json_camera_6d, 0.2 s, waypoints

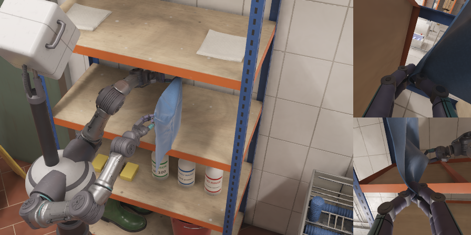R -87 2 1633, 50 -55 67, -86 -36 36, 0, tips 0 -1 97, 8 2 98, -8 -1 97. L 5 -165 1823, 95 -2 -32, 16 88 44, 0, tips 0 3 97, 8 -1 99, -8 -1 98. Camera 2342, 1 -75 -66
{"right": {"position": [-0.087, 0.002, 1.633], "rotation": [-0.040, 0.757, 0.652, -0.863, -0.355, 0.359], "gripper": 0.000, "thumb": [0.000, -0.001, 0.097], "index": [0.008, 0.002, 0.098], "middle": [-0.008, -0.001, 0.097]}, "left": {"position": [0.005, -0.165, 1.823], "rotation": [-0.272, 0.467, -0.841, 0.164, 0.884, 0.438], "gripper": 0.000, "thumb": [0.000, 0.003, 0.097], "index": [0.008, -0.001, 0.099], "middle": [-0.008, -0.001, 0.098]}}

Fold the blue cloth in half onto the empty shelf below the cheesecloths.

{"right": {"position": [-0.097, -0.029, 1.668], "rotation": [-0.040, 0.759, 0.650, -0.861, -0.356, 0.363], "gripper": 0.001, "thumb": [0.000, 0.015, 0.086], "index": [0.008, -0.013, 0.090], "middle": [-0.008, -0.013, 0.090]}, "left": {"position": [-0.006, -0.196, 1.857], "rotation": [-0.200, 0.468, -0.861, 0.189, 0.880, 0.435], "gripper": 0.000, "thumb": [0.000, -0.013, 0.088], "index": [0.008, 0.013, 0.091], "middle": [-0.008, 0.011, 0.092]}}
